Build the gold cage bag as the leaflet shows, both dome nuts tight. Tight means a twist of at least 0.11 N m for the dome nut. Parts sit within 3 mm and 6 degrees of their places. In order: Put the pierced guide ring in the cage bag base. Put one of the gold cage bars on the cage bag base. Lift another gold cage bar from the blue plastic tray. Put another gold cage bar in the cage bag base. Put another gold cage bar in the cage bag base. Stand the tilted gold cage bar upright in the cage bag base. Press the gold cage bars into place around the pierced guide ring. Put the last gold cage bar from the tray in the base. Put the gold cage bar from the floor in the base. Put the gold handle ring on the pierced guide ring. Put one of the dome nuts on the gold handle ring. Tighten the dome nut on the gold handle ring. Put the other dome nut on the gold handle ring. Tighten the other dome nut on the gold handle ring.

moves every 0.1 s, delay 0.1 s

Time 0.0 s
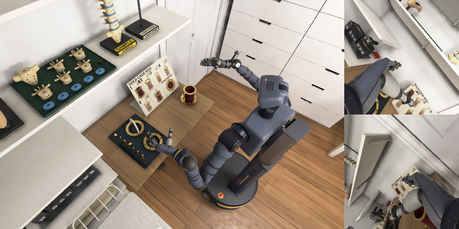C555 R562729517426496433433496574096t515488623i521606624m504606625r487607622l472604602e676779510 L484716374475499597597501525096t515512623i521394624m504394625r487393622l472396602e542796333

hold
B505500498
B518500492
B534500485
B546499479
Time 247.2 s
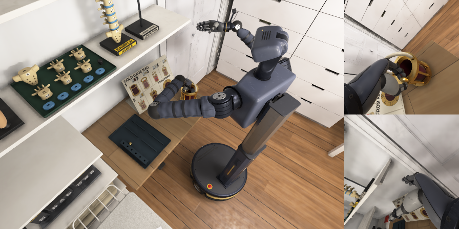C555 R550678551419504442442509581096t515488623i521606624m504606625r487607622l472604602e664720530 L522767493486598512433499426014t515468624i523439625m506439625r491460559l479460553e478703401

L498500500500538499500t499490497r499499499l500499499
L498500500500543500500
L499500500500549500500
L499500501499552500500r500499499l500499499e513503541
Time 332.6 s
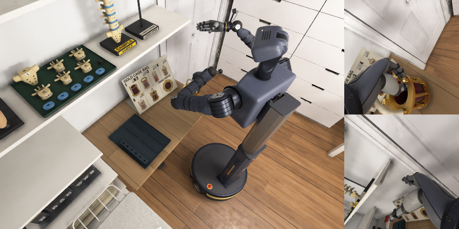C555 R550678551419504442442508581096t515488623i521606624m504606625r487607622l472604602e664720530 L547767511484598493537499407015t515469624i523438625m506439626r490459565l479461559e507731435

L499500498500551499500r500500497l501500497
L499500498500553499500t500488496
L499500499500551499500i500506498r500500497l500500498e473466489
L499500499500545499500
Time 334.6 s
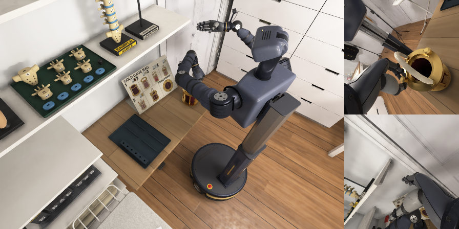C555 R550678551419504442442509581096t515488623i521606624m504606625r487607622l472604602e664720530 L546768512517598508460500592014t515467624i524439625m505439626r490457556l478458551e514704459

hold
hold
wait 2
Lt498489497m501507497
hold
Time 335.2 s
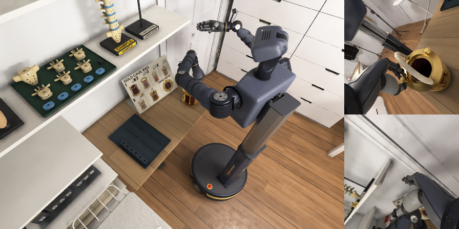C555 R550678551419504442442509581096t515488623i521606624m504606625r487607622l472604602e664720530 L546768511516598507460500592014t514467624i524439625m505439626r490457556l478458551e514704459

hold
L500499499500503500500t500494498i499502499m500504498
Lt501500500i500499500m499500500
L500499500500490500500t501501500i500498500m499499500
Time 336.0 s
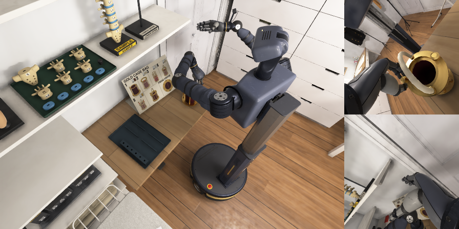C555 R550678551419504442442509581096t515488623i521606624m504606625r487607622l472604602e664720530 L546767511512598512434499575020t514471625i524436625m506436626r490457556l478458551e507706453

L501500498500447499500t501502500r500503503l500500503e464506459
L502499499500448499500r500502506l500501504
L502499499501449499500i500499500r500501504l501503504
L502500499501453500500m501500500r500500503l501502505
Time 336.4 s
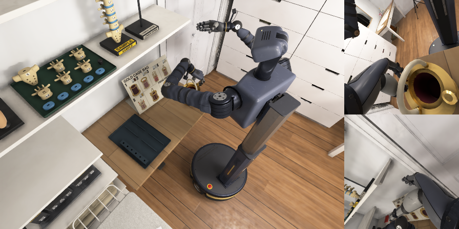C555 R550678551419504442442509581096t515488623i521606624m504606625r487607622l472604602e664720530 L546767511500599517400499507025t515473625i524434626m506433626r490460559l478459554e493708437

L502500499501457500500r500500502
L503500500500460499500r500500502e494507484
L503500500500460499500r500500502l500500502e504529484
L502500500500458500500r500500502e510535488
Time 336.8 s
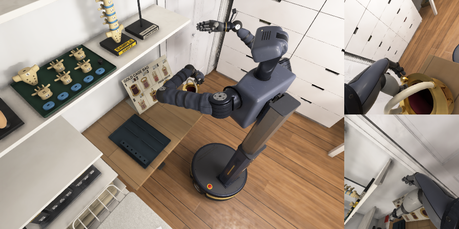C555 R550678551419504442442508581096t515488623i521606624m504606625r487607622l472604602e664720530 L546767511490598514416499445026t515474625i524433625m507433626r490460563l478461558e488708427

L501500501501455501500r500500502
L501499502501451501500
L501499502500449500500
L501500503500447500500
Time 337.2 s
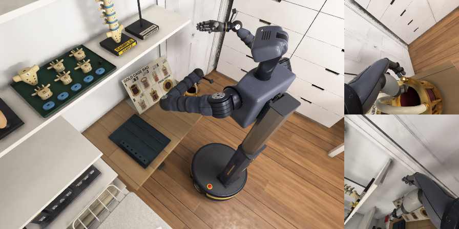C555 R550678550419504442442508581096t515488623i521606624m504606625r487607622l472604602e664720530 L547767511483598505467500406026t515474625i524433625m507433626r490460565l478461560e493721425

L501501502500451501500
L501500501499459502500e532515524
L500500500499472501500
hold
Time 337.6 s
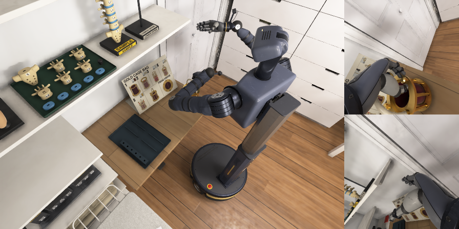C555 R550678551419504442442509581096t515488623i521606624m504606625r487607622l472604602e664720530 L547767511484599494535500406026t515474625i524433625m507433626r490460566l478461560e506731434

L500501499499497501500
hold
Lt500498500i500501500m500502500
L500500500500498500500t500494500i500505500m500506500
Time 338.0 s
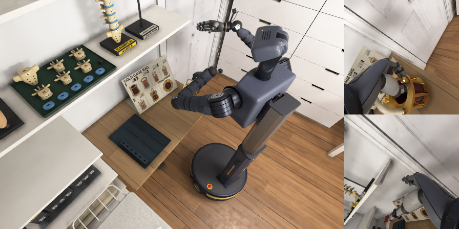C555 R550678551419504442442509581096t515488623i521606624m504606625r487607622l472604602e664720530 L547767511485598492545500411026t515474625i524433625m507433626r490460566l478461560e509732436

L500500500500496500500
L500500500500496500500t500495500i500506500m500506500
Lt500499500i499501500m500502500
L500500500500499500500t501494498i499502499m499503498l501500499
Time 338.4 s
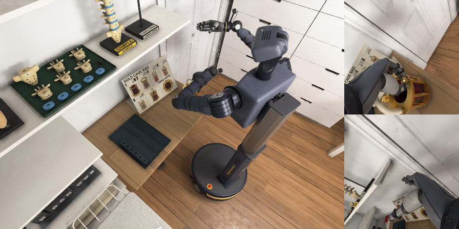C555 R550678551419504442442509581096t515488623i521606624m504606625r487607622l472604602e664720530 L547767511485598491549500413017t515470625i524438626m507438626r490460566l478461560e510732437

Lt501490496i499503498m499505497r500500497l501500497
L500500499500509500500t501490497
L500500499500523500500t501490497i500504499r500500497
L500499499500536500500r500500497l501499497e470485482
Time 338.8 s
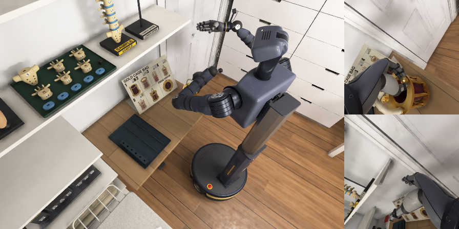C555 R550678551419504442442509581096t515488623i521606624m504606625r487607622l472604602e664720530 L547768511485598492546500411015t515468624i523438625m506439625r490460563l479461557e509732436

L499500498500546500500
L499500498500552500500t500489497i499504499m500505498r500500497
L499500498500553499500t500488497i499505499m500506498r500499497l500500498
L499500498500550499500l500500498e474466490
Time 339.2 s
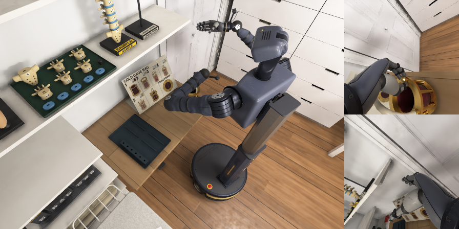C555 R550678551419504442442509581096t515488623i521606624m504606625r487607622l472604602e664720530 L547768511482598502484499401014t516468624i524439625m506439625r490460560l479460555e496725427

L499500499500545499500t499488497r500499498l500500498
L498500499500542499500i499506498m500507497r500499498l500499498
L498500499500540499500
L498500500500539499500
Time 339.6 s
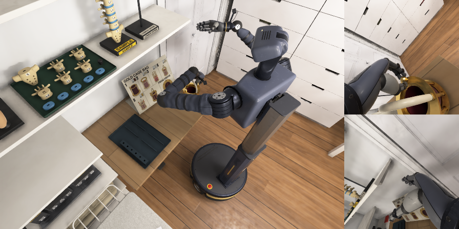C555 R550678551419504442442509581096t515488623i521606624m504606625r487607622l472604602e664720530 L547767511487598513425499434013t515467624i524439625m506439625r490459558l479460552e488712426

L498500500500541499500r499499499l500499499
L498500500500546499500
L498500500499550500500
L499500501499552500500
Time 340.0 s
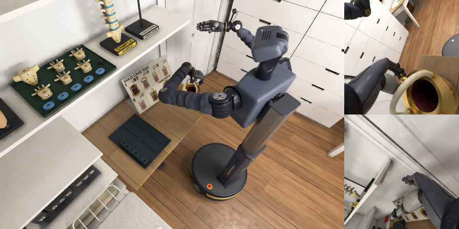C555 R550678551419504442442509581096t515488623i521606624m504606625r487607622l472604602e664720530 L546768511497598518401500489013t516467624i524438625m506439625r490458556l478458551e491711432

L499500501499553500500e532492542
L499500501500554500500e535485543
L499500501500551500500
L499500501500544500500
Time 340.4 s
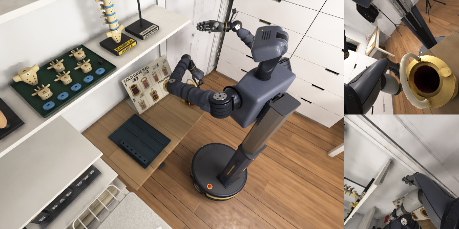C555 R550678551419504442442509581096t515488623i521606624m504606625r487607622l472604602e664720530 L546768511511598514421500561013t515467624i524439625m506439625r490458556l478458551e503708449

L499499500500534501500e527490523
L500499500500518501500
Lt498491497i499505499m500506498r500499500
L499499499500501500500t498493498i499504499m500505498
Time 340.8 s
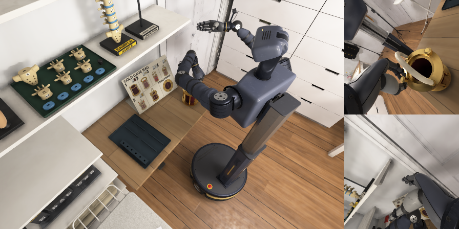C555 R550678551419504442442509581096t515488623i521606624m504606625r487607622l472604602e664720530 L546768512516598507459500591013t515467624i524439625m506439625r490458556l478458551e514704459

hold
hold
L500500500500502500500t500495498i499502499m500504498
Lt500499500i500501500m500501500
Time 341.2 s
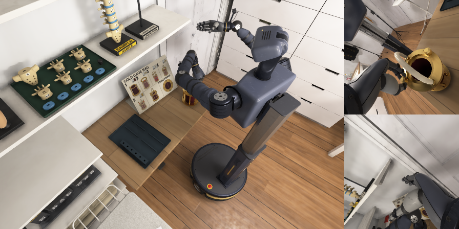C555 R550678551419504442442509581096t515488623i521606624m504606625r487607622l472604602e664720530 L546768511516598507460500592014t514468624i524439625m506439626r490457556l478458551e514704459

L500500499500490500500t500501500i500499500m500499500
L500500499500474500500t500502500i500498500m500497500
L500500498500460500500t500503500i500496500m500496500e467507474
L500500498500451500500t500504500i500495500m500495500r500501501l500500501
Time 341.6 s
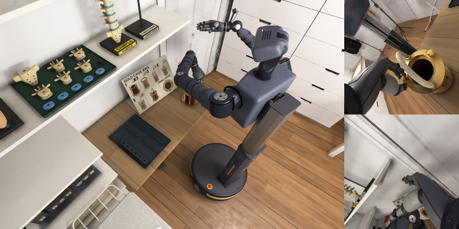C555 R550678551419504442442508581096t515488623i521606624m504606625r487607622l472604602e664720530 L546768511515598510446500584018t514470625i524437625m506437626r490457556l478458551e511706456

L501500498500447500500t501503500r500502503l500502504
L502499498500447499500t501502500r500502507l500501503e465506459
L502499499501448499500l501502505
L502499499501449500500r500500503l501500503
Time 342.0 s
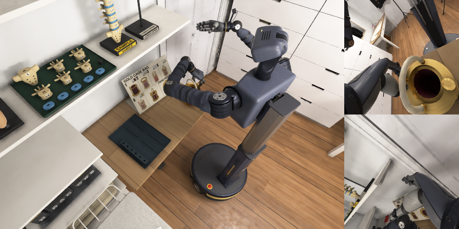C555 R550678551419504442442509581096t515488623i521606624m504606625r487607622l472604602e664720530 L546768511504599517403499526026t515473624i524433625m506432626r490459559l478460554e496709440

L502500499500453500500r500500502l500500503
L502500500500458499500m500501499r500500502l500500502
L502500500501460499500e494509483
L503500500501460500500r500500502e503529483
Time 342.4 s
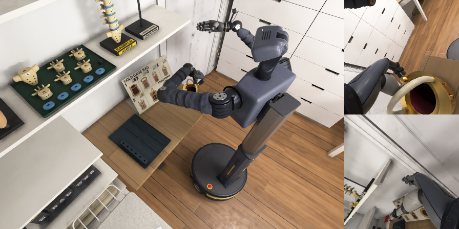C555 R550678551419504442442508581096t515488623i521606624m504606625r487607622l472604602e664720530 L546768511492599515409499458026t515473624i524432625m506433626r490459564l478460557e488707429

L502500500500458500500l501500501
L501500501500454500500e514531496
L501499502500450501500
L502500502500447501500l500501501
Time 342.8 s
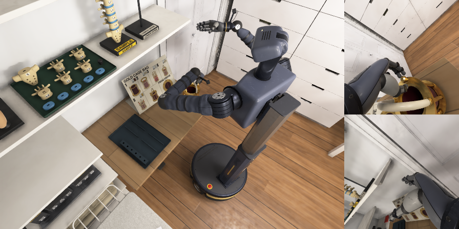C555 R550678550419504442442509581096t515488623i521606624m504606625r487607622l472604602e664720530 L546768511485599508450499413026t515473624i524432625m506433625r490459566l479460559e491719424

L501500503501446501500
L500500502500451501500
L500500501499459501500e531514523
L500500500499474501500
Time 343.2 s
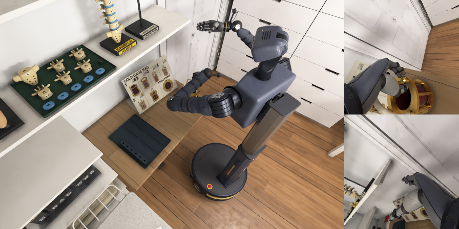C555 R550678551419504442442509581096t515488623i521606624m504606625r487607622l472604602e664720530 L547767512484599496523500403026t515473624i524432625m506433625r490460566l479461560e504730432

L500501499499489502500
hold
hold
L500500500500500500500
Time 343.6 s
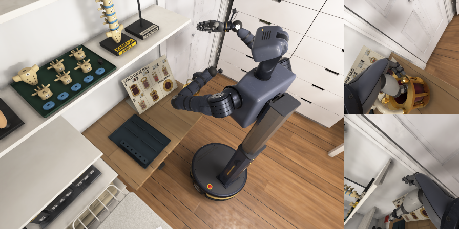C555 R550678551419504442442509581096t515488623i521606624m504606625r487607622l472604602e664720530 L547768511484598492545500411026t515473624i524432625m506433625r490460566l479461560e509732436

hold
L500500500500499500500t500495500i500505500m500504500
L500500500500497500500
L500500500500495500500t500495500i500505500m500504500
